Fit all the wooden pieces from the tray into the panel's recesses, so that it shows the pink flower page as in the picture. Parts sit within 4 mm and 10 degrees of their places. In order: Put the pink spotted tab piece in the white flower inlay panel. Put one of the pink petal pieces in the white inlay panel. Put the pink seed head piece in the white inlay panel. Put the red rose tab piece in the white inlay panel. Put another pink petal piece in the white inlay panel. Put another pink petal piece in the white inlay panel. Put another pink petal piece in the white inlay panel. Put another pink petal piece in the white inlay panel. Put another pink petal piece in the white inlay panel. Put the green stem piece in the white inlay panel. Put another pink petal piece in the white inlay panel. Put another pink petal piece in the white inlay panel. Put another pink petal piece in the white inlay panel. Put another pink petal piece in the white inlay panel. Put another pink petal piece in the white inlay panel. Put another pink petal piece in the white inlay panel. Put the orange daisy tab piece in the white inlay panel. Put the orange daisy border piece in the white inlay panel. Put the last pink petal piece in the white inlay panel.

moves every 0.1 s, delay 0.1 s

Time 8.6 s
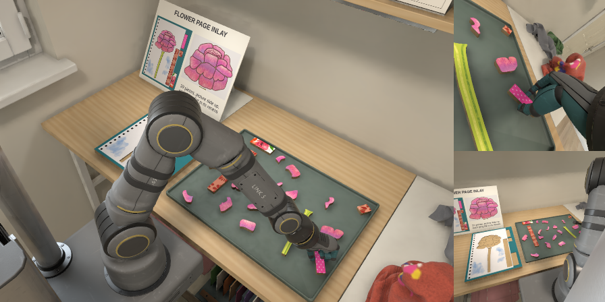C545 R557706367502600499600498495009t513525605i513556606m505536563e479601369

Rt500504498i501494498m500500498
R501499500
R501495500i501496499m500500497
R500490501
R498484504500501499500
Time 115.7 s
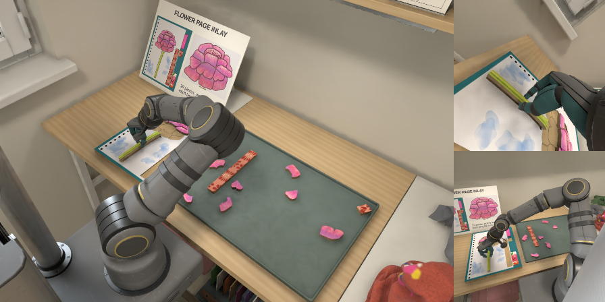C545 R434702461500600500425500566003t513527605i513550606m505537559e495622387

hold
R500502500
hold
hold
hold
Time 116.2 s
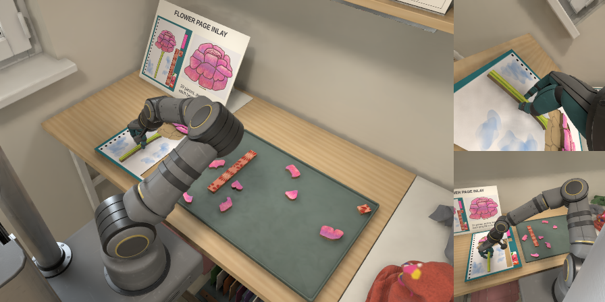C545 R434703462500600500425500566003t513527605i513550606m505537559e495622388

R501499500
hold
hold
hold
hold
hold
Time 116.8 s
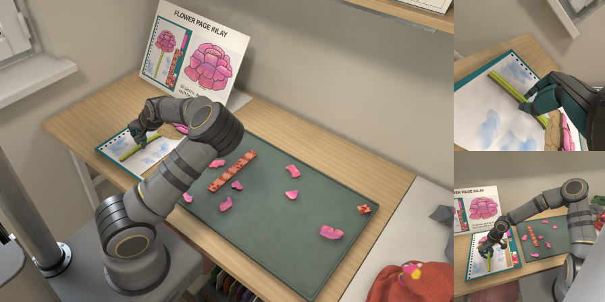C545 R434703462500600500425500566003t513527605i513550606m505537559e495622388

hold
Rt500502499i500498499m500500499
Rt500499500i500499500m500500499
Ri500501500m500500501
Rt500498500i500502500m500500501
Rt500498500i500503500
Rt500497500i499503500
Rt500498500i499503500
Rt501500500i500502500m500500501
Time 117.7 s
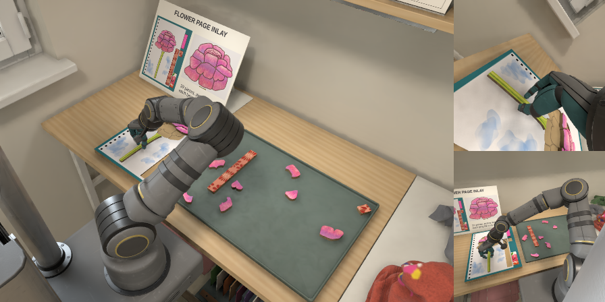C545 R434703462500600500425500566008t512524605i513553606m505537560e495622388

R501497500t500501500
R501493500m500500501
R502490498500499500500
R505489494500497500500m500499501
R510490488500492500500
R517490480500487501500
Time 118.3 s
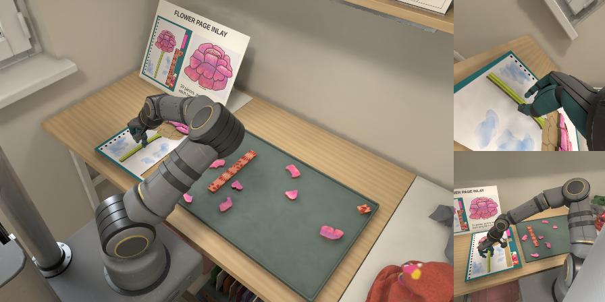C545 R434701461500600500425500566009t512524605i513554606m505537561e495622387

R525491470500481501500m500500501e534531470
R532493461500475501500
R539495453500470501500
R543497447500466502500
R546499443500463502500
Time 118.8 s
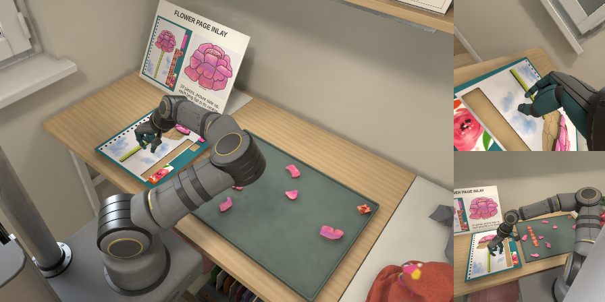C545 R443698450500600500411500545008t512524605i513554606m505537563e507632376

R548499441500461502500
R547500442500462502500
R544501445499464501500
R539502452499468501500e503516474
R532504460499474501500e501512480
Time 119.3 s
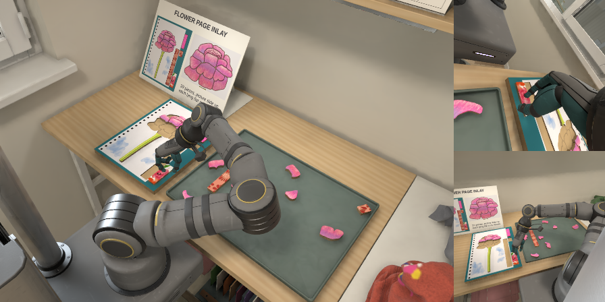C545 R461698429497600501400497498008t512525605i513554606m505537563e514644358

R525505470499480501500e501511485
R517506479499486500500
R511505487499491500500
hold
hold
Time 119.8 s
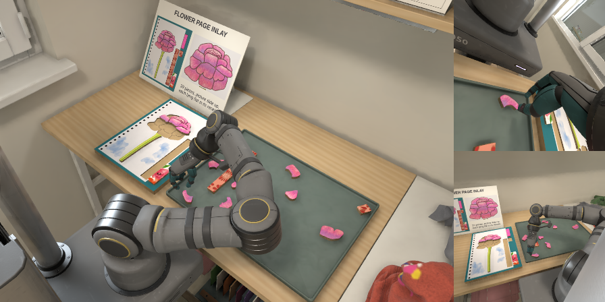C545 R471700417496600500404496472008t512525605i513554606m505537563e514648352

hold
hold
R500504500
R500508499
R500513499
R500515499
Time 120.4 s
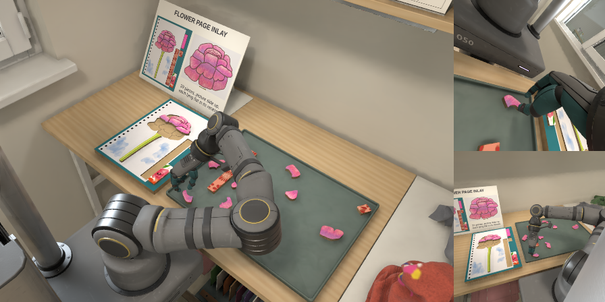C545 R472701416496600499405496470008t512525605i513554606m505537563e515649352

R500514500
R500511500t500504500i500496500
R500507500t500506500i500494500
Rt500506500i500494500
Rt500506500i501494500
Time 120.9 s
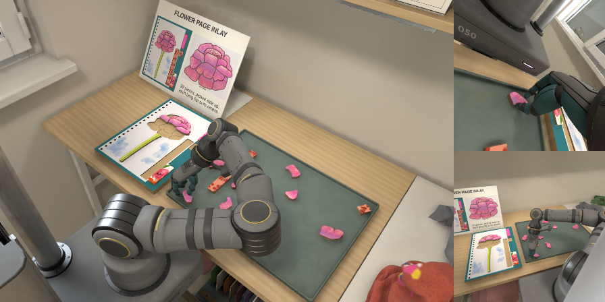C545 R471706416496600499405496470004t512527605i513551606m505537563e515650352

Rt501504499i501496499m500500499
Rt501504498i501495498m500500498
R501499500m500500497
R501495500
R500490501i500497499m500500498
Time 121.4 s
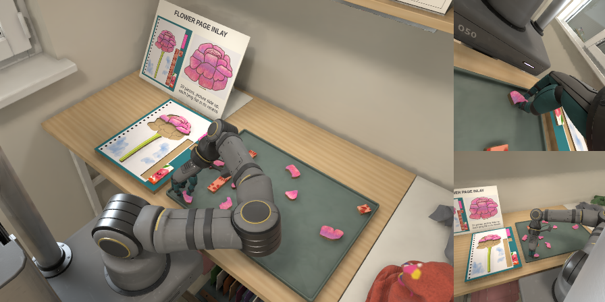C545 R472706416496600499405496470002t513529605i513549606m505537560e515650352

R499485504500503499500
R499483510500507499500
R498482519500513499500
R496484528500521500500
R494487539500529500500
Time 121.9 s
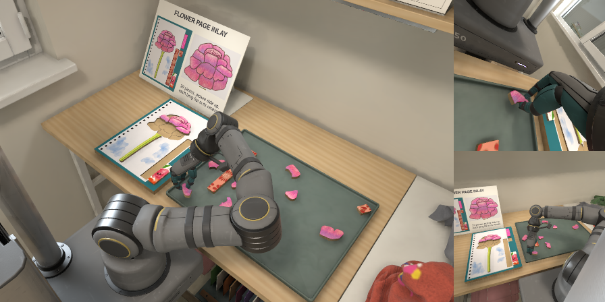C545 R471701419497600499403497478002t513529604i513550606m505537559e514648352

R492492549500536499500e499490514
R491495557500542499500e498488519
R490498563500547499500
R490499566501550499500
R490499568501551499500
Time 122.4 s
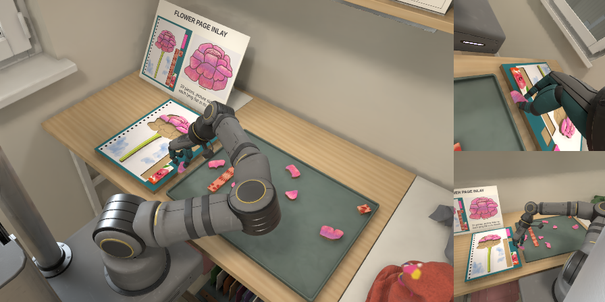C545 R467698439498600499404499528002t513529604i513550606m505537559e514643359

R490500568500551499500
R489500569500551499500
R489500569500551499500
R489500569501551498500
R490499568501551498500e427448559
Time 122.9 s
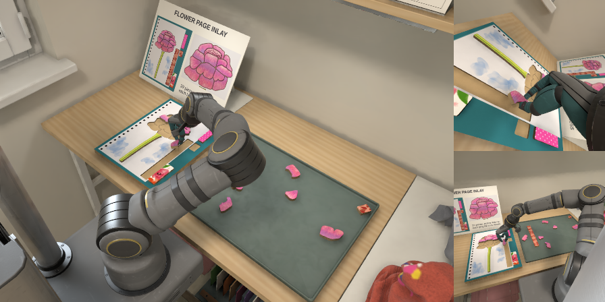C545 R462699468500600497449503586002t513529604i513550606m505537559e500622379

R490497568501550498500
R491495566502548499500
R492495561502544499500
R493496552502538499500
R495499541502531498500
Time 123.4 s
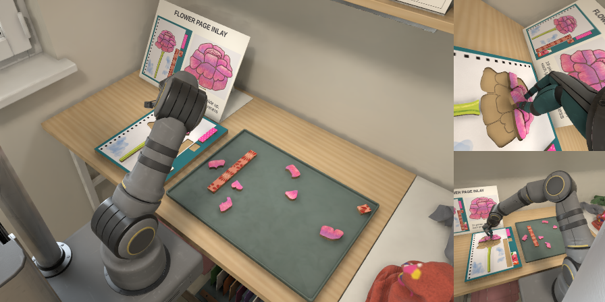C545 R458699492499600496508504600002t513529604i513550606m505537559e474614399

R496502529501522498500
R498503519501515498500
R500503511
hold
hold
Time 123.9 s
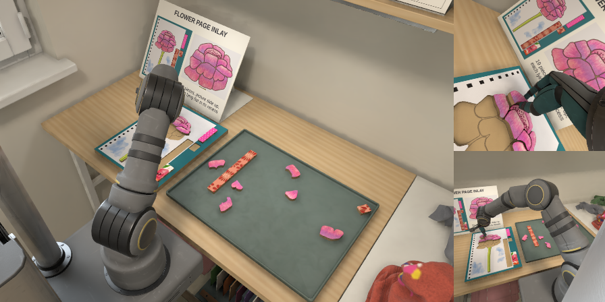C545 R457700500499600497528503596002t513529604i513550606m505537559e466617406

hold
hold
R501502498505499499500
R502504497509498499500
R501505497
R501504497
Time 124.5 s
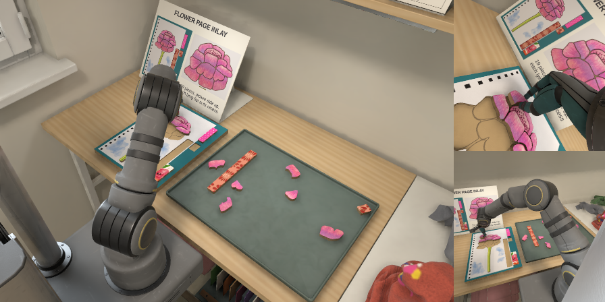C545 R457701500501600501528499596002t513529604i513550606m505537559e464616406

R501503497502499500500
R501501496
R501500496
hold
hold
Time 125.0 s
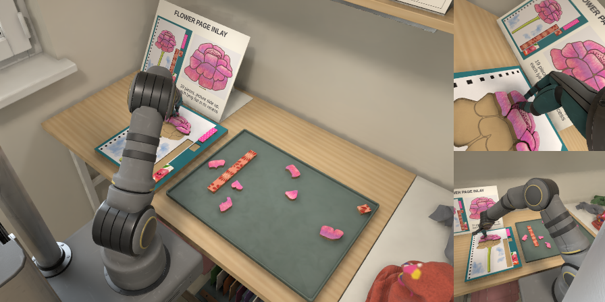C545 R457702499501600506526494596002t513529604i513550606m505537559e462614404

hold
hold
hold
Rt500502499
Rt500501500i500499500
Rt500499500i500501500
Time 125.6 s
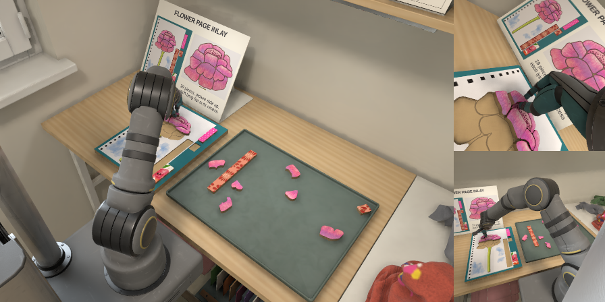C545 R457702499501600506526494596002t513528604i513550606m505537559e462614404

Rt500499500i500502500
Rt500498500i500502500
Rt500497500i499503500
Rt500497500
hold
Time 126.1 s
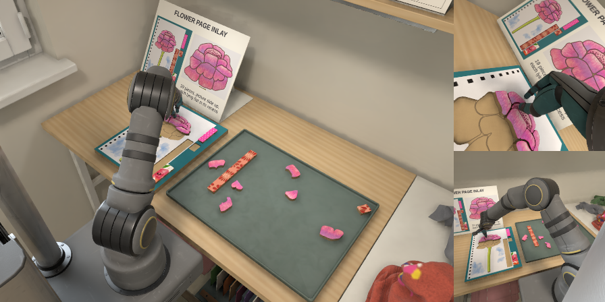C545 R457702499501600506526494596006t512526604i513553606m505537559e462614404

Rt500498500i500501500
hold
R501498499
R501494499
R502490498i500501500
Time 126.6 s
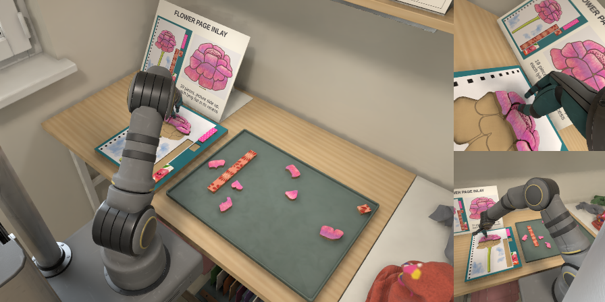C545 R457702499501600506526494596008t512524604i513554606m505537559e462614404

R504491495500499500500t501501500m500500502
R508493489500497500500t501497500i500504500
R514494479500493500500t500492500i500509500
R521494469500489500500t500490500i500510500m500500501
R529494458499485500500m500500501
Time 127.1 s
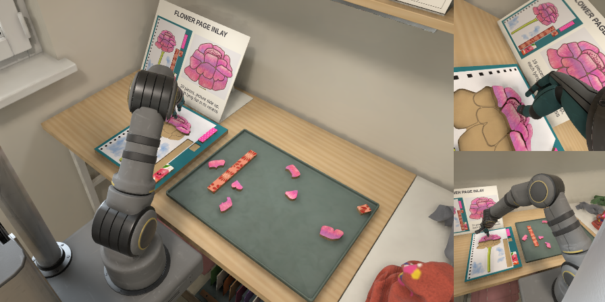C545 R460699495501600506523494597016t513520604i513560606m505537561e464612401

R536497448499482500500
R541499440498479500500
R544500435498477501500e565503437
R545499433499477501500e573516427
R545498433499476501500e574531419
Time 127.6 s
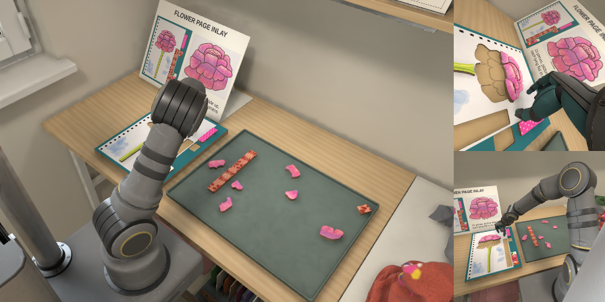C545 R474699474500600503498497600024t513514604i513565606m505537562e479607385

R546496434500476500500e569544412
R547495433500475500500
R548495432500475500500
R547496432500476500500
R544499435500477500500
